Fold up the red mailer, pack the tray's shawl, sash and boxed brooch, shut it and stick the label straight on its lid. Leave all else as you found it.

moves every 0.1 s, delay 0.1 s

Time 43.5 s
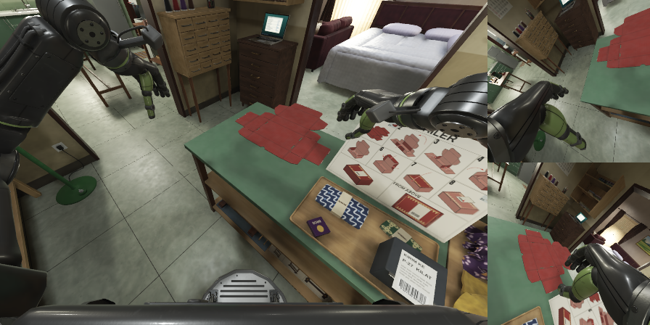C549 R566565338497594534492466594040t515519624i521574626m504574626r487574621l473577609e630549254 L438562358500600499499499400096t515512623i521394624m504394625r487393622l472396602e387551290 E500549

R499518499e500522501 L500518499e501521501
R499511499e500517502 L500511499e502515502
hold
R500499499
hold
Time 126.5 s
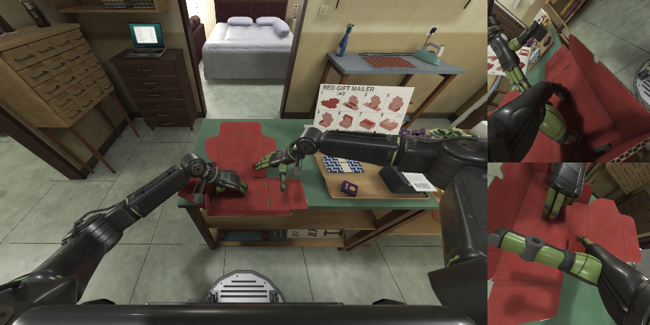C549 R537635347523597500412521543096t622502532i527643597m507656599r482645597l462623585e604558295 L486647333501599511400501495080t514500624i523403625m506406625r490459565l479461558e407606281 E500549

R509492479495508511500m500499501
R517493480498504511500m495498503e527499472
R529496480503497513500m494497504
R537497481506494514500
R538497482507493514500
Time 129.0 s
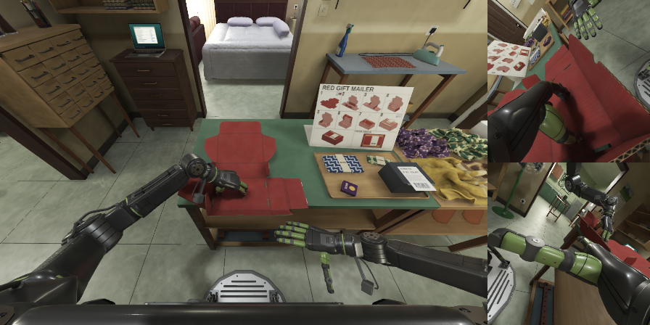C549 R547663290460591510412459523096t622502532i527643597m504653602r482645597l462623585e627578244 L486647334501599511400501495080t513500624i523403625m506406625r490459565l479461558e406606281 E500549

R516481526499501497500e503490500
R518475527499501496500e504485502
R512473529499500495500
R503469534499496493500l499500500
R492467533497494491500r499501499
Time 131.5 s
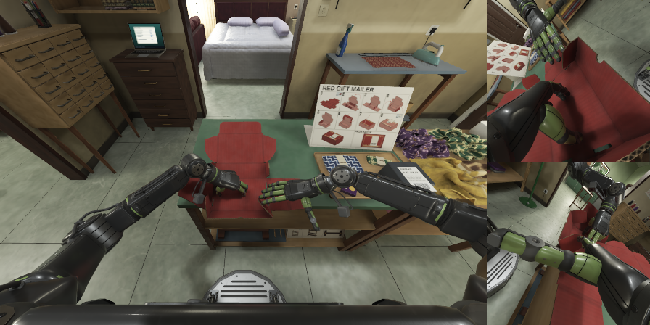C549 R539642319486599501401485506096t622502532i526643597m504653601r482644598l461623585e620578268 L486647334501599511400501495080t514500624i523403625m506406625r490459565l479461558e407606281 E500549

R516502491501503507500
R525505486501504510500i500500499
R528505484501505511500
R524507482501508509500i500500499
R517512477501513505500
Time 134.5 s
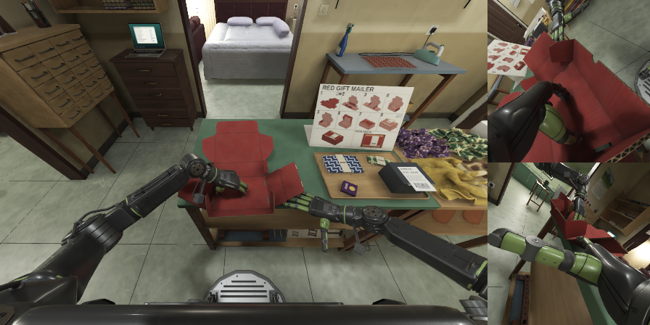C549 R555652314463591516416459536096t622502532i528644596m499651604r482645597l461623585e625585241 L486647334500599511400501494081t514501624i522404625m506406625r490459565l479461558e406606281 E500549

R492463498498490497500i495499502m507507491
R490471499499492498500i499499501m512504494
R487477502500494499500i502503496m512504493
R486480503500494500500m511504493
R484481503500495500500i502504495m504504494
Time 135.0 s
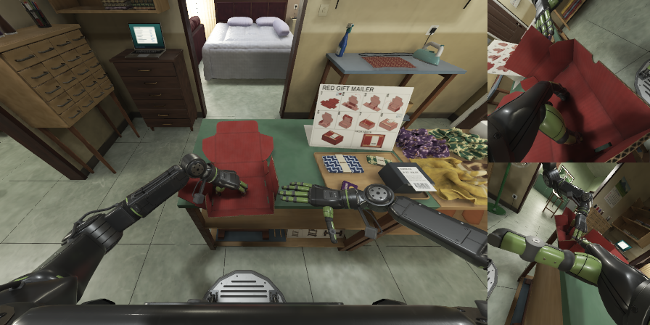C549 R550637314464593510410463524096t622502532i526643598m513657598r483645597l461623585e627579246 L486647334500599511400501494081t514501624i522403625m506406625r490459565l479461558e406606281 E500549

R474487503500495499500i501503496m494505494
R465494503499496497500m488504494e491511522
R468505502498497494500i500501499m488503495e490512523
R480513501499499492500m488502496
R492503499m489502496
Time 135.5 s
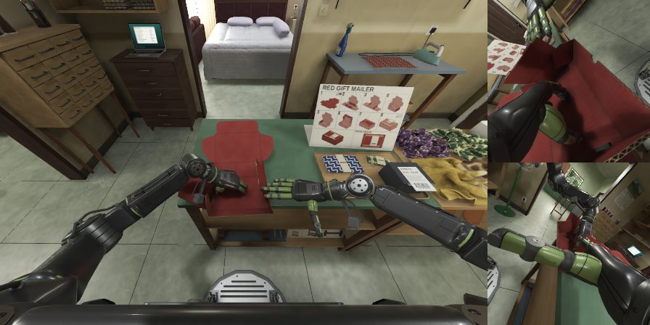C549 R537636315471595506406470519096t622502532i527646595m501661591r483645597l461623585e622584256 L486647334500599511400501494081t514501624i522403625m506406625r490459565l479461558e406606281 E500549

R502486499500500500500m495499500
R507478500m504495507
R505477503500500501500m512490514
R496477517500498498500m512490513
R487478533499496494500m512490511
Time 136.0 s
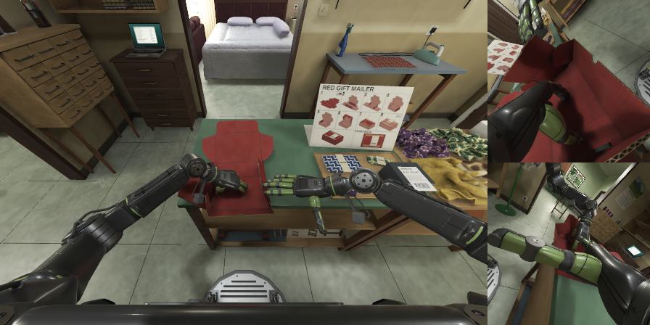C549 R538627318471596506406471518096t622502532i527646594m505652603r483645597l461623585e623581258 L486647334500599511400501494081t514501624i521404625m506406625r490459565l479461558e406606281 E500549

R483478541499495492500m510491508
R483478542499496491500m504497503
R483478541499496491500m494503499
R483478540499496491500m491507494e468491547
R483478540499495491500m493506494e466486545
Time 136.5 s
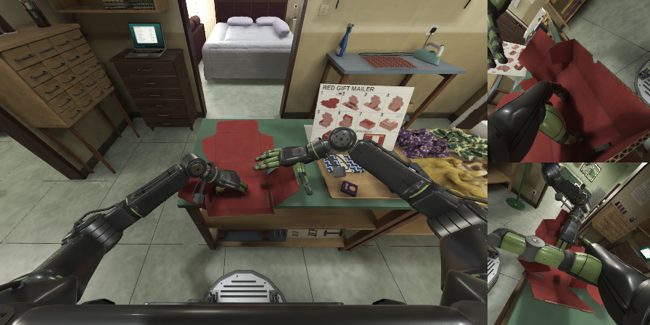C549 R530616340486599502401486510096t622502532i527646594m508650606r483645597l461623585e608583283 L486647334500599511400501494081t514501624i522403625m506406625r490459565l479461558e407606281 E500549

R484478540500495492500m497505494e464483542
R484478541500496492500m499505494e461480540
R485480537500496492500m500505494
R490487522m500503496
hold
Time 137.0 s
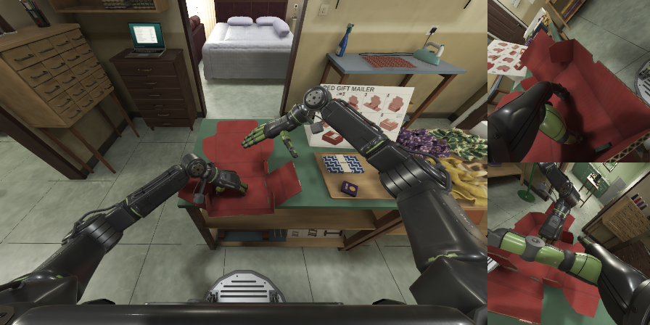C549 R523606359499600500400499502096t622502532i527646594m505655600r483645597l461623585e589573302 L487647333500599511400501495081t514500624i522403625m506406625r490459565l479461558e407606280 E500549

Rm500499500
Rm500498503
Rm500498502
R499500500500500499500
Rt490488532i498475523m502457522r502451523l508459520
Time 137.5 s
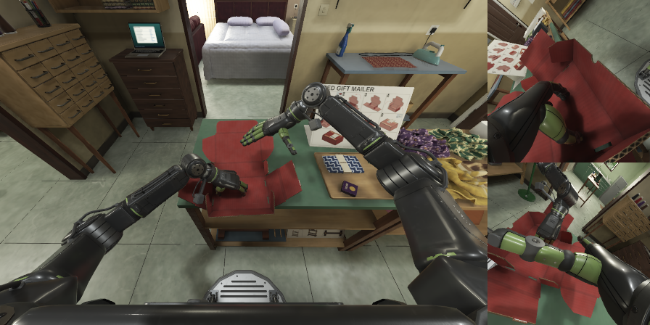C549 R523606359500600500400500503096t622502532i527646594m505652604r483645597l461623585e589573302 L486647334500599511400501494081t514501624i522403625m506406625r490459565l479461558e407606280 E500549

Rt468481561i497463529m502456521r506407506l516423503
Rt440482573m501463513r507406462l515425470
Rt414493557l506458458
Rt428503531i500492503l506491472
Rl504500494
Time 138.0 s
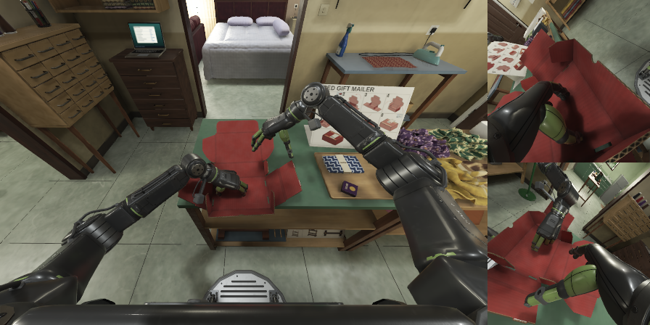C549 R523606359500600500400500503096t535483621i524608623m506607625r490540570l477539563e589573302 L486647334500599511400501494081t514501624i522403625m506406625r490459565l479461558e407606280 E500549

Rr500500496l501500497
Rt492502500
Rt495501500
R500510503500498500500t496512502i500484502m500488500r500500499
R500528508500494500500t499514502
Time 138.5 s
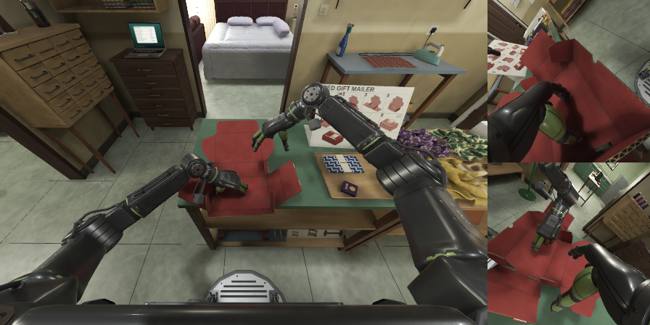C549 R523608359500600500400500501096t515490623i524602625m506604625r490540567l478539560e589574302 L486647334500599511400501494081t514501624i522403625m506406625r490459565l479461558e407606280 E500549

R499535509500493500500t500514501i500486500m500489500
R499525504t500508500i500490500m500488500
R499516501t500505500i500490500m500488500
R500512499t500505500i500488500m500488500
R500512499t500508500i500489500m500488500
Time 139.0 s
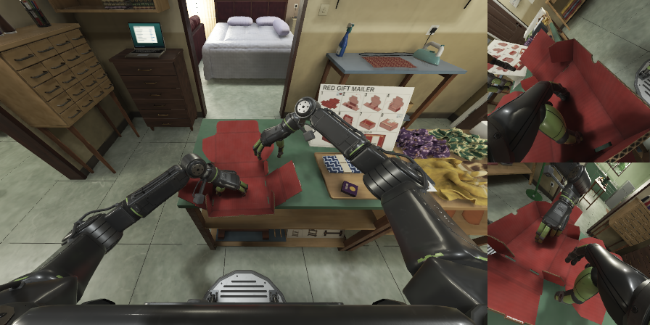C549 R523621362500600500400500495060t515506625i524580626m506583625r490540566l478539560e584579302 L486647334500599511400501495081t514501624i522403625m506406625r490459565l479461558e407606280 E500549

R500512499t500509500i500495500m500488500
R499514500t500510500i500495500m500495500
R499514500t500510500m500495500
R499514500t500499500i500498500m500498500
R500514499t500508498i499494498m500492498r500500498l501501499
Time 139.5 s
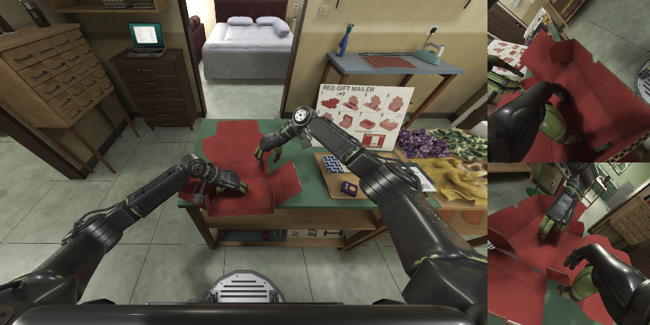C549 R523628362500600500400500495038t515518625i524571626m506572626r490540566l478539560e583582301 L486647334500599511400501494081t514501624i522403625m506406625r490459565l479461558e407606280 E500549

R500514499t500505500i500499500m500499500r500500499l501500500
R500515500t500509498i500496499m500497499l501500499
R499511500t500501501i500502501m500502501r500500501l500500501
R499505499t500499500
hold
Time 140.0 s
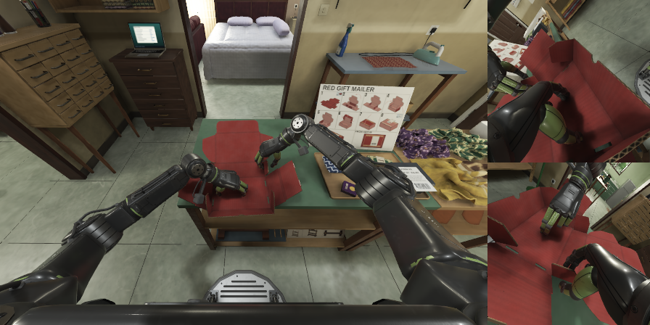C549 R523635362500600500400500495030t515524624i524569625m506569625r490540566l479539560e582585301 L486647334500599511400501494081t514501624i522403625m506406625r490459565l479461558e407606280 E500549

hold
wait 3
R501498500
hold
hold
hold
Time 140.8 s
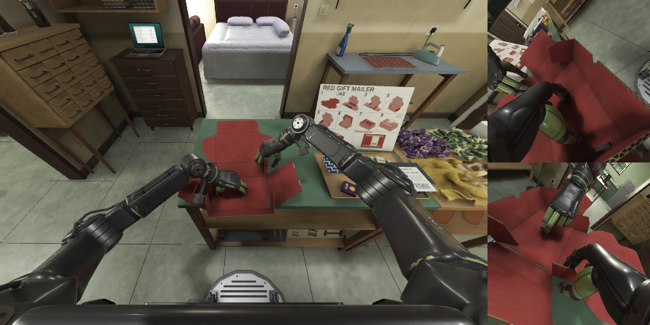C549 R524635362500600500400500495032t515523624i523570626m506570625r490540566l479539560e582585301 L486647334500599511400501494081t514501624i522403625m506406625r490459565l479461558e407606280 E500549

Rt500505500i500494500m500495500
hold
Ri500494500m500495500
Rt500504500i500494500m500495500
Ri500494500m500495500
Rt500504501i500494500m500494500
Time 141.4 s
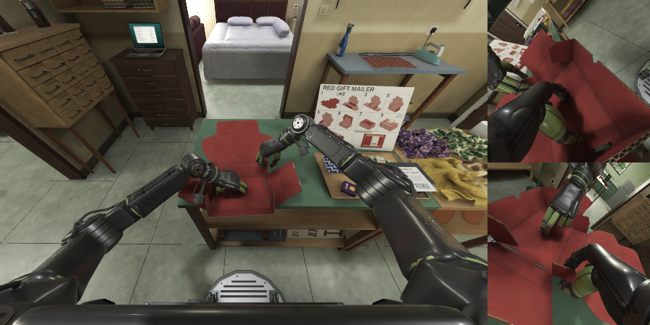C549 R524635362500600500400500495017t515529624i524560626m506562626r490540566l479539560e582585301 L486647334500599511400501494081t514501624i522403625m506406625r490459565l479461558e407606280 E500549

Rt500504500i500494499m500494499
Rt500505500i500494500m500494500
Rt500506500i500494500m500495500
Rt500505500m500495500
Rt500505500m500496500
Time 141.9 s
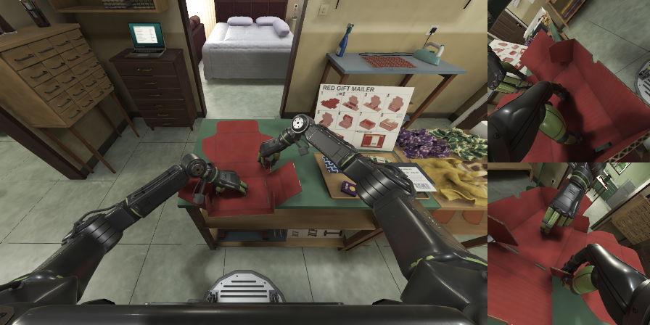C549 R524635362500600500400500495002t515536625i524552626m506554626r490540566l479539560e582585301 L486647334500599511400501494081t514501624i522403625m506406625r490459565l479461558e407606280 E500549

Rt500504499i500497499m500498499
Rt501511496i499494498m500496497r500500498l500500498
Rt502518493i497491496m499492495r500500497l501500497
Rt502520492i497490496m499491495r500500497
Rt502520492i497489495m499490495r500500497l501501497
Rr500500497
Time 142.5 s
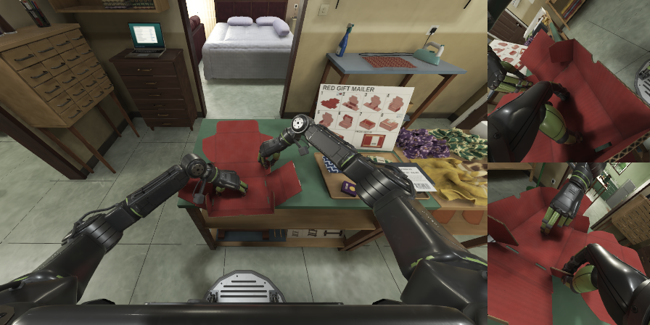C549 R524635362500600500400500495000t515538624i524551626m506552625r490540563l479540557e582585301 L486647334500599511400501494081t514501624i522403625m506406625r490459565l479461558e407606280 E500549

R500499499r500500497l500500498
Rr500500497l500500498
hold
Rm499491496r500501497l500501498
R499499497503500500500e507499497
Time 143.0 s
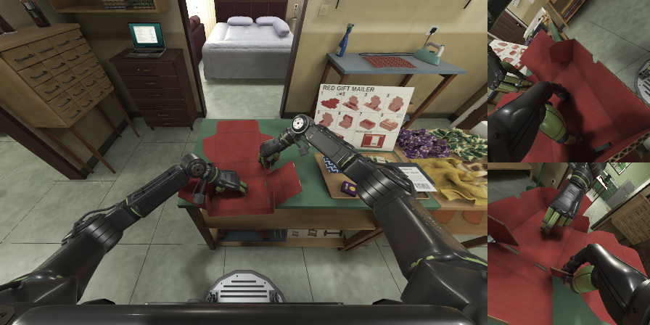C549 R524635362500600500400500495000t515538624i524550625m506552625r490540559l478540553e582585300 L486647334500599511400501494081t514501624i522403625m506406625r490459565l479461558e407606280 E500549

R499499493509500500500e518502490
R499499490513500500500r500501499l500501498
R499500488515500501500
R499501488515501501500
R499501488514501501500r499501499
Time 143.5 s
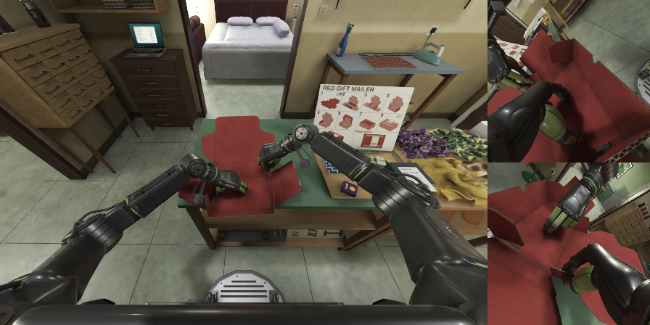C549 R523634358499597523400500496000t515538624i524550625m506552625r490542557l478542551e594588293 L486647334500599511400501494081t514501624i522403625m506406625r490459565l479461558e407606280 E500549

R499502488514500501500
R500502488514500501500
R500503488514500501500
R500503488514500501500
R499504488515501501500
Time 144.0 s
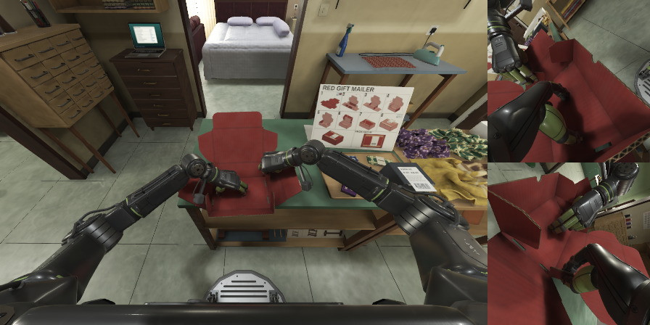C549 R523635353497587548400499496000t515538624i524550625m506552625r489542556l478542551e603591282 L486647334500599511400501495081t514501624i522403625m506406625r490459565l479461558e407606280 E500549

R499504489515501500500
R500505489514500500500
R500505490514500501500
R499506490514500501500
R499506489514500501500
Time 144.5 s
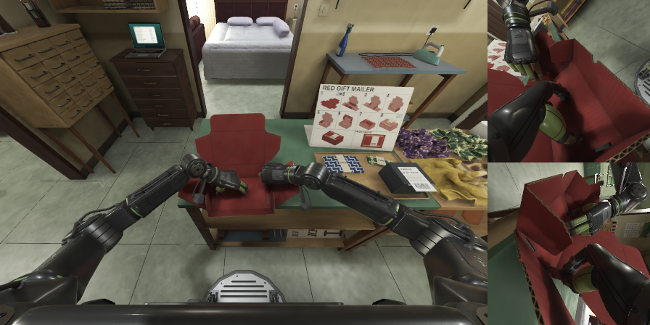C549 R523637349496571571400498497000t515538624i524550625m506552625r489542556l478542551e608597271 L486647334500599511400501495081t514501624i522403625m506406625r490459565l479461558e407606281 E500549

R499505491511500501500
R499503495506500500500
hold
hold
Rt503519493m499492496r500501499 L497499497499499502500t501496501i501505501m500505500
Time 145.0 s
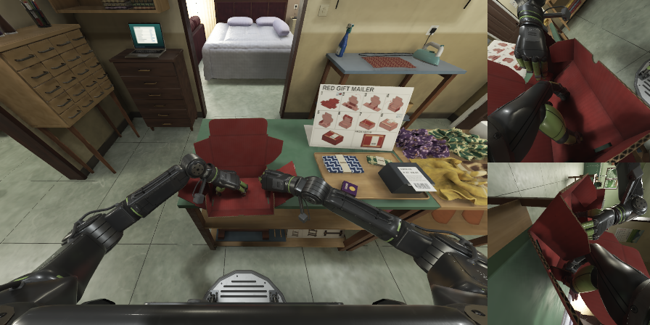C549 R523638347496562578400498497000t515538624i524550625m506551625r489542556l478542551e608600266 L486647334501599511400501495081t514501624i522403625m506406625r490459565l479461558e407606281 E500549

Rt503517493i497490496m499493496 L498487497499497502500t501492501i501507501m500508500r500500499
Rt503516494i497491497m500494497 L499466498t501488501i501509501m500509500r500500497l500500498
L499450499t501487500i500507500m500507499
Rt503515495m500495497 L499459499t500500499i500503499m500501500r500501502l500500502
Rt502514495 L499481499i500502499m500498500r500500502l500500502
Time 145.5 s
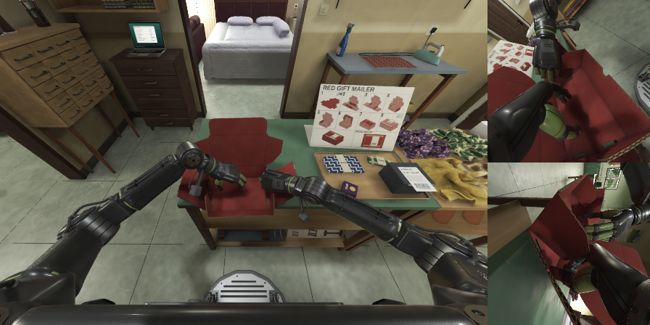C549 R523638347496563578400498497000t516538624i524550626m507551625r490543556l478542551e608600266 L486631333499599510400499492057t515487625i523414626m506416624r490460563l479461557e405601284 E500549

L499496499500500500500
Ri497492497 Lt500502500r500500502l500500501
R500499499500500500500 L500499499
hold
R500500500
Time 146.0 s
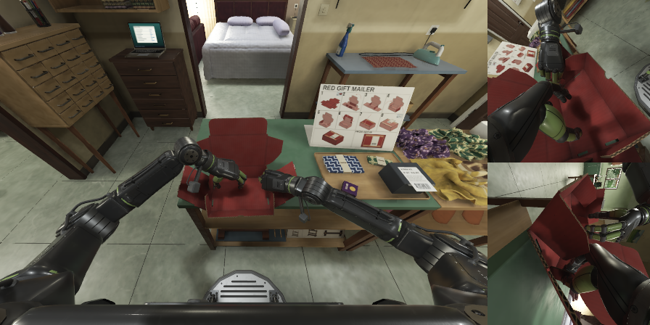C549 R523638347496563578400497496000t515538624i523550626m506552625r490543556l478542551e608600266 L486630333498599510400499492064t515493624i523414625m506414625r491460566l478461560e405601285 E500549

hold
hold
L499496499
L498491499
L497488499
L497487499500501499500
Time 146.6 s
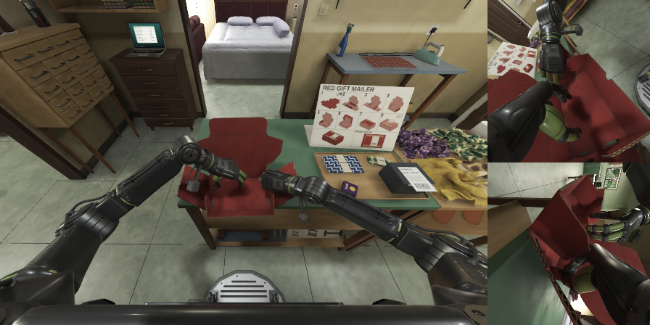C549 R523638347496563578400497496000t515538624i523550626m506551625r490543556l478542551e608600266 L485628333499599510400499492064t515493624i523414625m506414625r491460566l478461560e405600285 E500549

L497481499
L496474499
L496478499
hold
hold
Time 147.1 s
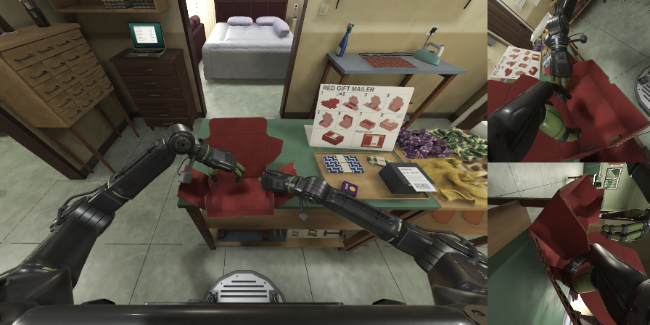C549 R523638347496563578400497496000t515538624i523550626m506551625r490543556l478542551e608600266 L483618333500599510400500493064t515493624i523414625m506414625r491460566l478461560e403596287 E500549

hold
L500499499
hold
L500499498
Rt503514495i498493497m500496498 L499499498
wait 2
